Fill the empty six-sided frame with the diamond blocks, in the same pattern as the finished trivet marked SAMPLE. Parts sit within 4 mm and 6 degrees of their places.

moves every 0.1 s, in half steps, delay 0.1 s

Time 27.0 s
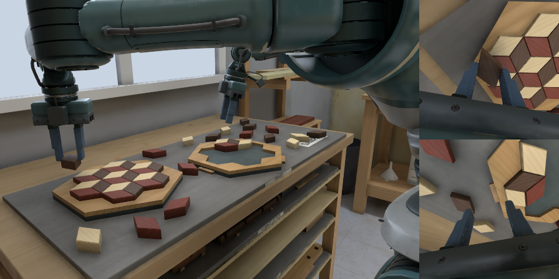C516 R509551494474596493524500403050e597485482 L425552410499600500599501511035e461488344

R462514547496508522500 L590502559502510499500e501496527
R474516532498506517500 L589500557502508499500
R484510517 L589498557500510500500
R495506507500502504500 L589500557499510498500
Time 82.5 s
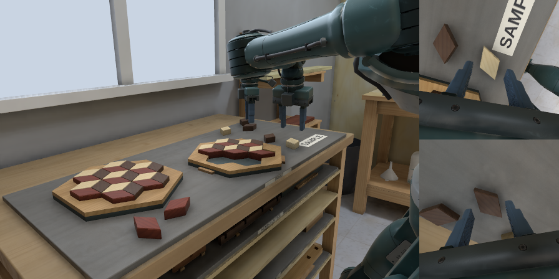C516 R537563538500600499509499400050e607489517 L565556482510598514581500441051e521498410

R500522500
R500514500
hold
hold
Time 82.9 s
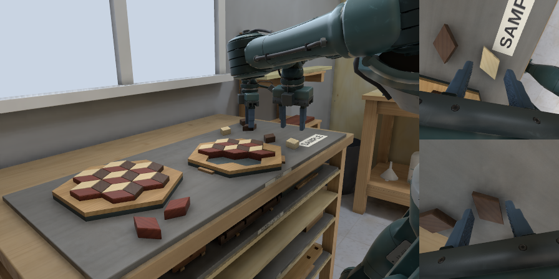C516 R537567538500600500509500400050e607492516 L565556482510598514581500441051e521498410

hold
R500500500501500502460
R500500500501500502460
R500500500500500500460
R500500500500500500461
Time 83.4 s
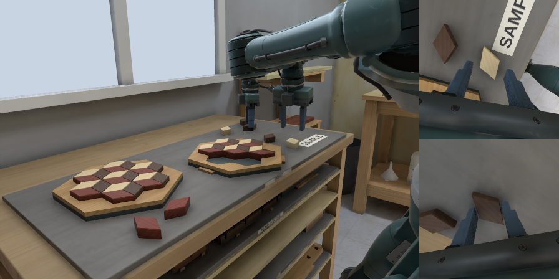C516 R537567538499600500509500400035e607492517 L565556482510598514581500441051e521498410

R499500498
hold
R500492500 L494496492
R500482500 L481490476
R499468494500496500500 L464480458
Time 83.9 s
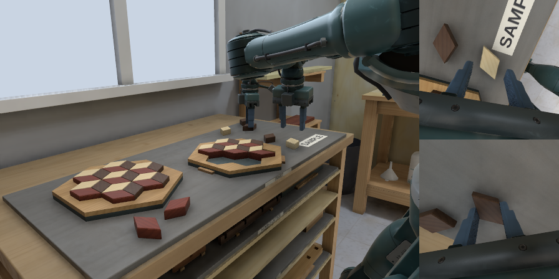C516 R537566538499600500509500400034e607491517 L564555481510598514581500441051e519498408

R498458483499490498500 L448474441
R496452463499480498500 L438472426
R496454441500472500500 L433474420
R495464421500466500500 L432478418e439482415
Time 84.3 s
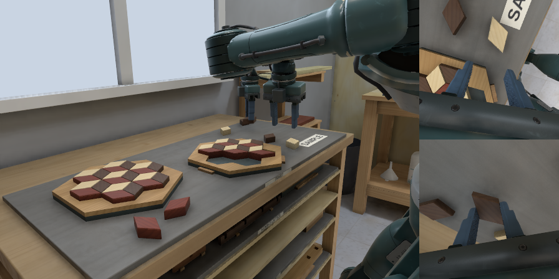C516 R536558534500600500517500402034e609488518 L555551469510598515581501441051e509497398

R492476407500464500500 L432486418
R490486399500466500500 L429492418
R490496396499466498500 L429498418
R491500398499466498500 L432500418
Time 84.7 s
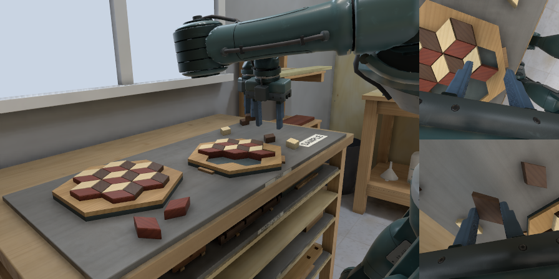C516 R534552511499600501545501411034e609484518 L537547449510598515581501441051e495494372

R490500399500464500500e471494488 L432500418
R490500399500464500500e466494487 L432502418
R490502396499466498500e462496484 L432502418
R491502398499466498500e455496479 L432502418
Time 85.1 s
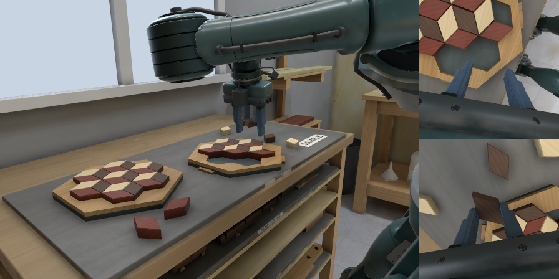C516 R532552492500600501565501424034e603483516 L524547433510598515581500441051e492494355

R490500399500466500500 L430502419
R490502399500466500500 L433504420e513488409
R490502399498466501500 L437506425
R490504399498464501500 L442508433
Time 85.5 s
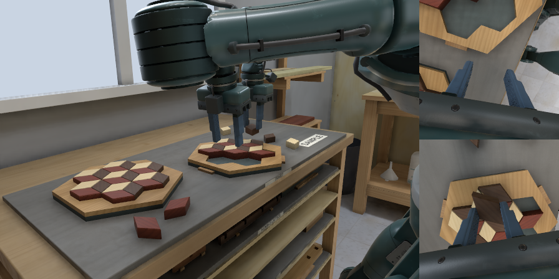C516 R530552469500600501582501443034e593483510 L509548416510598514581500441051e493493333

R491508405500464500500 L452512444
R492510416500468500500 L466512461
R493512431500470500500 L481512476
R494512451499474498500 L492510489
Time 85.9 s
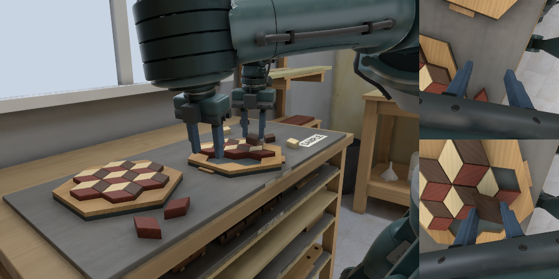C516 R529554448500600501594501467034e581484502 L499550403510598515581500441051e497492320

R498514471499482498500
R500510487498490501500
hold
hold
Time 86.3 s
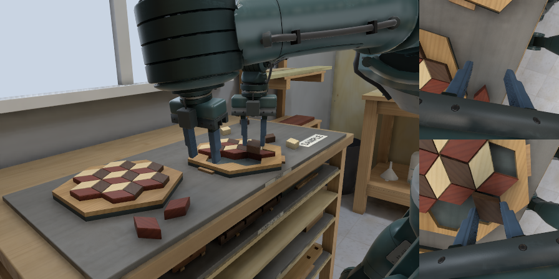C516 R528556441500600500598500481034e577486497 L498551402510598514581500441051e497492319

hold
hold
hold
L499500503
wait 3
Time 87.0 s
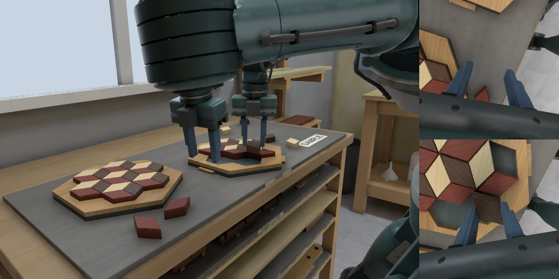C516 R528556441500600500598501481034e577486497 L498551402510598514581500441051e497492320

R500508496
R502514492
R503518494
R501518497
R500516500
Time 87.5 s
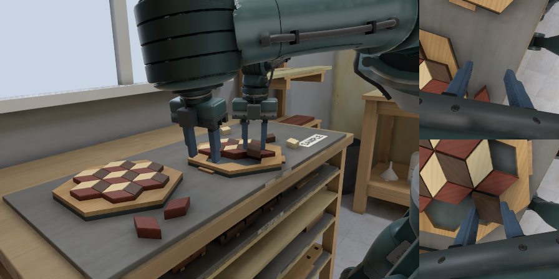C516 R528559440499600500598501481034e576487497 L498551402510598514581500441051e497492320

R501516502
R501512502
R501510502
hold
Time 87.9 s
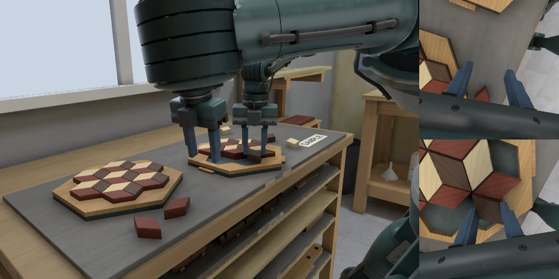C516 R528562440499600500598501481034e576489497 L498551402510598514581500441051e497492320

hold
hold
R500500500500500500510
R500500500500500500506
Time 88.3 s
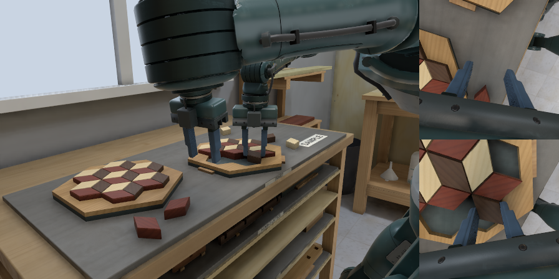C516 R529563440499600500598501481035e576490497 L498551402510598514581500441051e497492320

hold
hold
R500492500
R500480500
R501466506 L506500508
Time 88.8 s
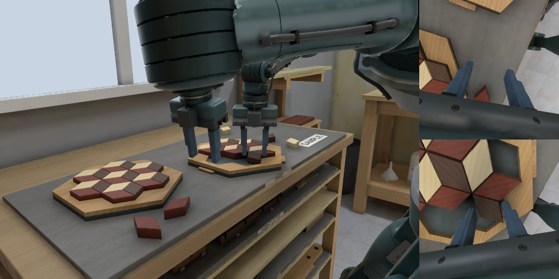C516 R528562440499600500598501481040e576489497 L498551402510598514581500441051e497492320

R504454516500502500500 L519500524
R510450536500504500510 L537500544
R518452559499506498500 L551500561
R523462578499506498500 L561502572e480502581
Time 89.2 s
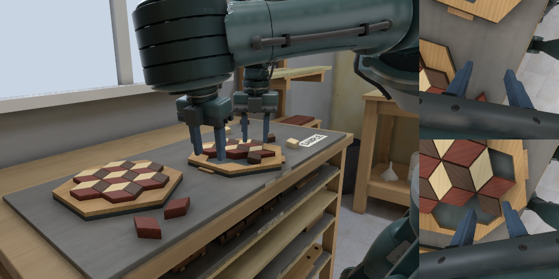C516 R529553444499600500598501480046e579484500 L502551407510598514581500441051e495493324

R527472594500506500500 L567502580e482504589
R531484601500508500500 L568500582
R529494602499508498500 L568500582
R529500602501506497500 L568500582
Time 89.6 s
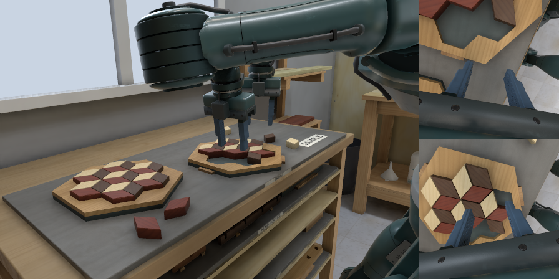C516 R536546466499600500596500474050e598481513 L518551426510599514581500441051e491495349

R532502603502506499500 L570502581
R532500603500506500500e573494527 L570502581
R529500602500506500500 L570500581
R527500601500506500500 L570500581
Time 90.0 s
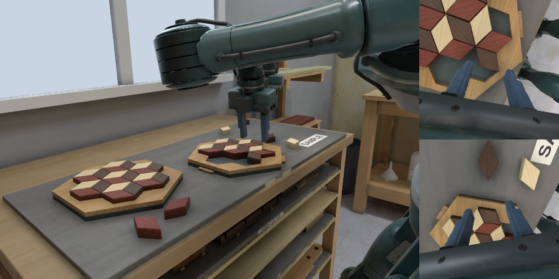C516 R542547486500600500595500470050e610481518 L531552442510599514581500441051e494497366

R529502602500506500500 L567502580
R530502599500506500500 L567502580e544498592
R528506596502506499500 L570502581
R524508584502506499500 L567504580
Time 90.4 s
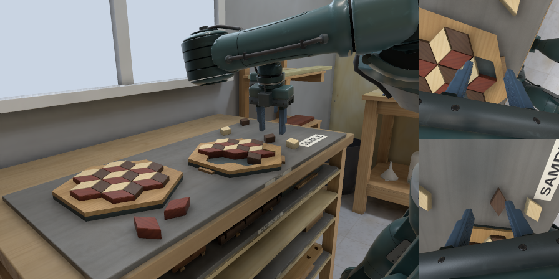C516 R549547512500600500594500465050e624482521 L548552462510599514581500441051e505498393

R519512569500506500500 L564506577
R513512550500506500500 L556510568
R508512528 L547512554
R505510513 L531514538
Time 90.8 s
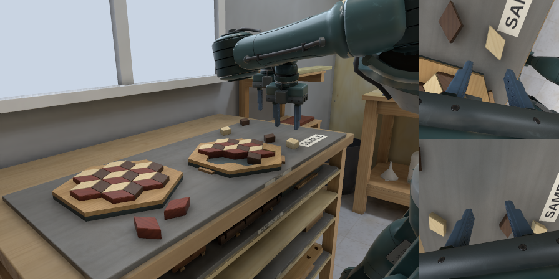C516 R552549526500600500592500461050e627484521 L562554478510599514581500441051e519499407

L518512522500500500500
L507508510
L502504504
hold
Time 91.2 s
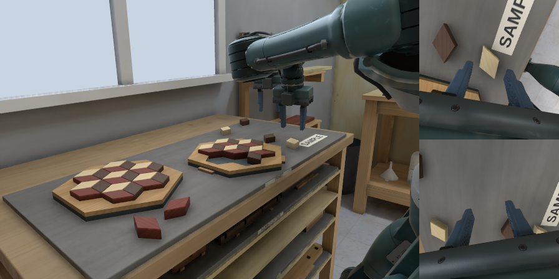C516 R553551527500600500592500461050e628484521 L565556482510599513581500441051e522500410

hold
L501512497502498499500
L501524497
L501530497
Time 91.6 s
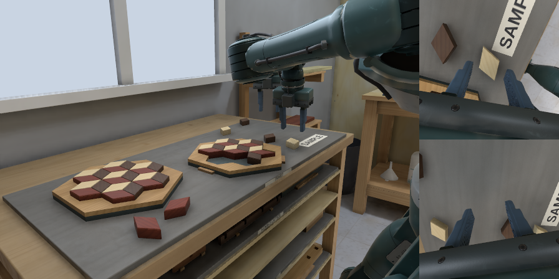C516 R553550526500600500592500461050e628484521 L566558482510598514581500442051e522500410

L502532499500498500500e502508499
Re497492499 L502534499
L500530500
L500520500
